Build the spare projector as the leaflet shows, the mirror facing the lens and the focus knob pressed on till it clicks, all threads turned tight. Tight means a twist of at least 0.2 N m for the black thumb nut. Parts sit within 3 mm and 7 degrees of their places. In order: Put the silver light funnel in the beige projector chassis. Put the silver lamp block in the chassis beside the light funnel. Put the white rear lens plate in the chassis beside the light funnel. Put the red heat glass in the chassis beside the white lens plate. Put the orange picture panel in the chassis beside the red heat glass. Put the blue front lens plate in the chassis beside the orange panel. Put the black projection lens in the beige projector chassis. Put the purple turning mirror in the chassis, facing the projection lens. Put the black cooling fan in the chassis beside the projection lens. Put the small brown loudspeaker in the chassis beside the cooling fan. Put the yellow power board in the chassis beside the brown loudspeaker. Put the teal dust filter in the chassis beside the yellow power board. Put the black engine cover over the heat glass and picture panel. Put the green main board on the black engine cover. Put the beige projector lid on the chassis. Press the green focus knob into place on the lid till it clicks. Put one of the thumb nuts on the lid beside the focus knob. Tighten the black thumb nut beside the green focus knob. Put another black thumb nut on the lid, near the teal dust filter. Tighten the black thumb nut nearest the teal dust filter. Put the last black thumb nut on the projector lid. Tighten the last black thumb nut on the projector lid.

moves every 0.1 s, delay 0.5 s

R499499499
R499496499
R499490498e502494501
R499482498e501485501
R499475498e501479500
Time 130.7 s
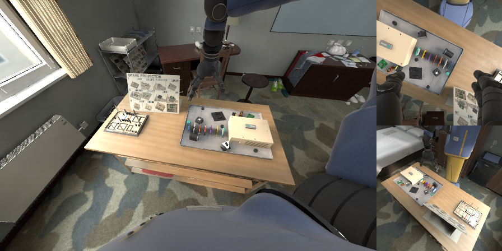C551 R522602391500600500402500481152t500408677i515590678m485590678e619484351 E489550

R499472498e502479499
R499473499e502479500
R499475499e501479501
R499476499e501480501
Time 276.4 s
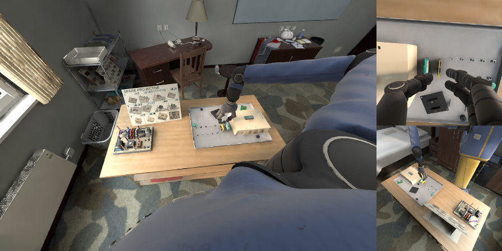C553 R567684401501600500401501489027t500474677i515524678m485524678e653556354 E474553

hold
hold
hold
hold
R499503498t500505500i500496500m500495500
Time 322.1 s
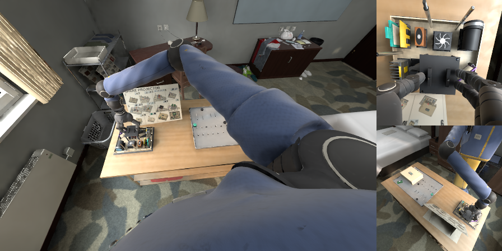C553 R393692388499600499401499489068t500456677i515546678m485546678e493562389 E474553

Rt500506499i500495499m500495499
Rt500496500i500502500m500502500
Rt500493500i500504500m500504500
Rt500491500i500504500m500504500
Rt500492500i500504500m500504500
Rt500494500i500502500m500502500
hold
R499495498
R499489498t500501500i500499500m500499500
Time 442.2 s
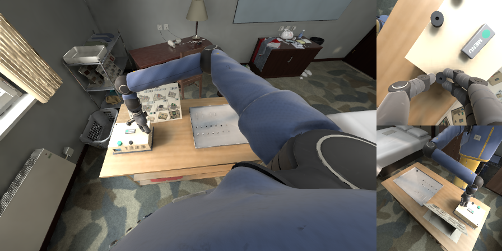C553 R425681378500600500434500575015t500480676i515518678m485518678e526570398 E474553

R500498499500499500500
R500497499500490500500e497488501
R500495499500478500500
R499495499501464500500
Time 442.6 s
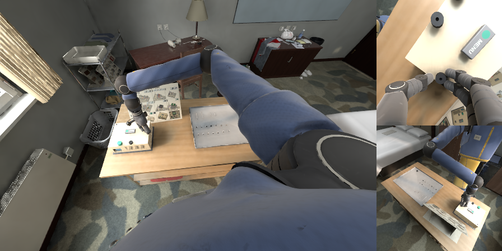C553 R425681378500600500434500575027t500474676i515524678m485524678e526570398 E474553

R500497499500454500500e497485501
R500498499500450499500
R500498500500449499500
R499499499500449500500
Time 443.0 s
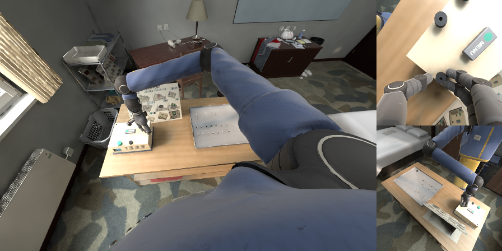C553 R425681378500600500427500569028t500474676i515525678m485525678e526568398 E474553

R500499500499449500500e496486500
R500498500500448500500
R499498500500448500500
R499499499500449500500
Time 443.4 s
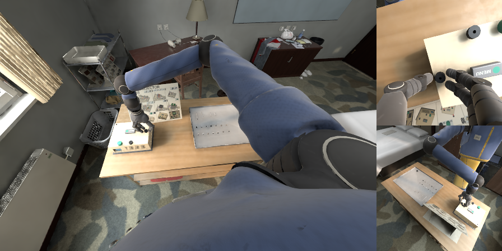C553 R425680379501600500400501501028t500474676i515525678m485525678e523560399 E474553

R498498499500449500500e493482499
R499499499500449500500
R498498499500449499500
R499499499500449499500e492483498
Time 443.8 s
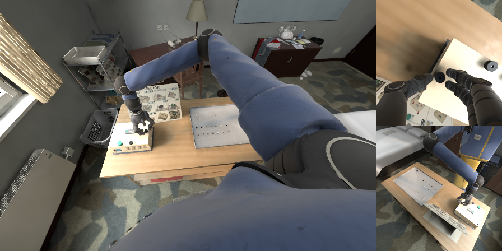C553 R425681379500600500420500440028t500474676i515525678m485525678e522556399 E474553

R498498499500448500500
R499499498500448500500
R499498498500449500500e490482496
R499499498500449500500
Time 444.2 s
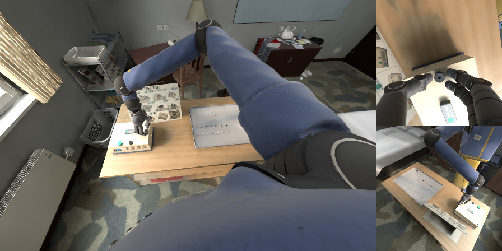C553 R424681379501600500490500400028t500474676i515525678m485525678e519547398 E474553

R499498498500448500500
R500499498499447499500e487481494
R499498499500447500500
R499498497500446500500
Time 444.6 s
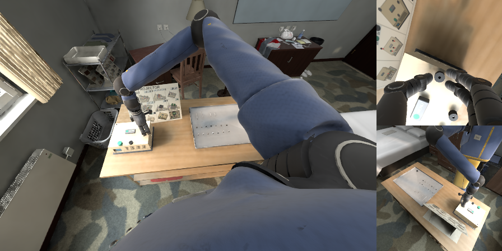C553 R424681379500600500560500420028t500474676i515525678m485525678e515539397 E474553

R500498497500446500500e488482493
R500498498499447500500
R500499498499447500500e486480491
R501499498500447500500
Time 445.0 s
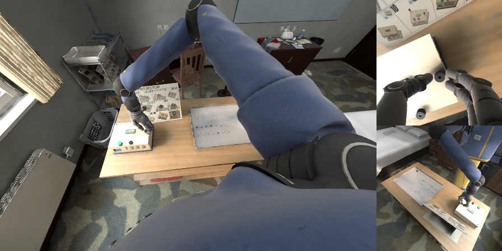C553 R424681379501600500597499474028t500474676i515525678m485525678e511532395 E474553

R500498498500446500500
R500498498500446500500
R501499499500447500500
R501500499500453500500e489491493
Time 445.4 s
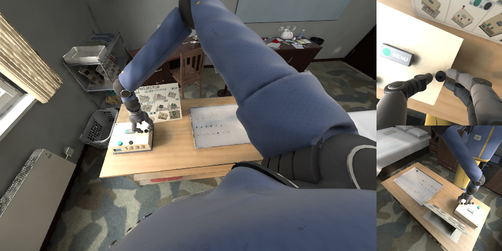C553 R424681378500600500582500557028t500474676i515525678m485525678e504521391 E474553

R501502498500462499500e500507502
R500502499500476499500e506515507
R500501499500490500500
hold
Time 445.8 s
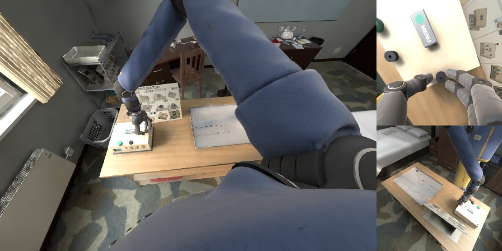C553 R424680378500600500527500596028t500474676i515525678m485525678e499515388 E474553

hold
hold
R500499499
Rt500505500i500494500m500495500
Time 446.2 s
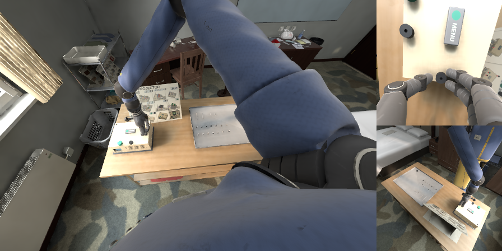C553 R425682378501600500481500598028t500474676i515525678m485525678e498514387 E474553

Rt500510500
Rt500506500m500495500
Rt500505500i500494500m500494500
Rt500499500i500499500m500494500
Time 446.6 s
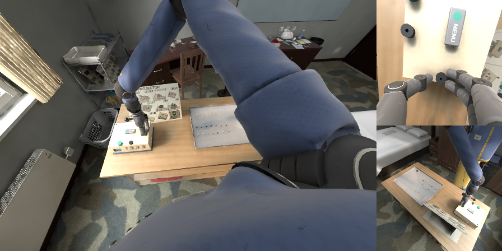C553 R424682378500600500481500598028t500474676i515525678m485525678e499515387 E474553

Rt500505498i500496498m500496498
Rt500514494i500489495m500491496
Rt500520491i500485494m500487494
R499498498500505500500t500516494i500487496m500489496e505508504
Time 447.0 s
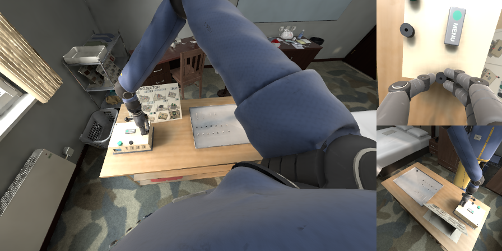C553 R425682378500600500481500598017t500481677i515520679m485520678e499515387 E474553

R499498498500523500500t500516494i500487496m500489496e517526513
R499498499500543500500t500516493i500486495m500488495
R499498499500553500500t500518492i500485494m500486495
R499498499501554500500t500520491i500483493m500485494
R499498499501554500500
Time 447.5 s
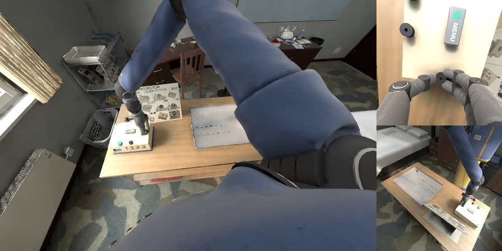C553 R425682378500600500481500598013t500482676i515518678m485517678e499515387 E474553

R499498499500553500500t500519491i500484494m500487495
R500498499500552500500
R500498499501552500500e509521505
R501498499501552500500
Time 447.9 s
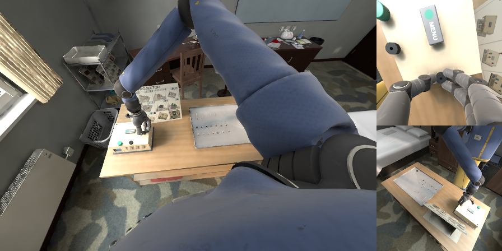C553 R424682378500600500540500592011t500483676i515518678m485517677e507527393 E474553

R501498499500552500500
R501498498500552500500t500518492i500486494m500488495e509521504
R501498498500552500500
R501498498500551500500
